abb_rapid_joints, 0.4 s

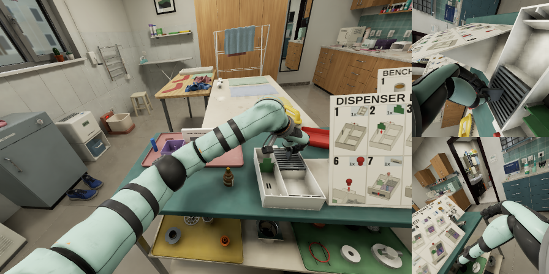R joints -33 54 100 140 -118 86 -105, 297 -469 292, 84 39 -38, 42 -91 -1, 81, tips 13 -10 103, 18 89 104, 3 90 105. L joints 86 27 -40 74 82 -80 -7, 671 -17 94, 43 10 -90, -26 97 -2, 1, tips 13 -32 104, 19 -46 106, 6 -45 105. Torso joints 156. Base. Head 25 21. Camera 208 38 436, 73 40 -55, 42 -90 -11
T_ROB_R: MoveAbsJ [-32.9,53.8,100.3,140.5,-117.8,85.7,-105.2], vmax, fine, tool0;
T_ROB_R: g_MoveTo 80.6;
T_ROB_R: Set_thumb [12.6,-10.3,103.3];
T_ROB_R: Set_index [17.8,89.0,104.3];
T_ROB_R: Set_middle [3.4,89.6,105.3];
T_ROB_L: MoveAbsJ [85.7,26.8,-40.0,73.6,82.0,-80.4,-7.1], vmax, fine, tool0;
T_ROB_L: g_MoveTo 1.4;
T_ROB_L: Set_thumb [12.8,-31.6,104.4];
T_ROB_L: Set_index [19.5,-45.7,105.5];
T_ROB_L: Set_middle [5.9,-45.4,105.2];
Set_torso [155.7];
Set_base [0.0,0.0,0.0];
Set_head [25.4,21.1];

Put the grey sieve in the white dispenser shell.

T_ROB_L: MoveAbsJ [84.7,26.8,-40.1,74.4,81.0,-79.4,-7.0], vmax, fine, tool0;
T_ROB_L: g_MoveTo 0.0;
T_ROB_L: Set_thumb [13.7,-43.5,100.5];
T_ROB_L: Set_index [18.8,-40.6,103.6];
T_ROB_L: Set_middle [4.9,-40.5,103.1];
Set_head [25.3,21.1];
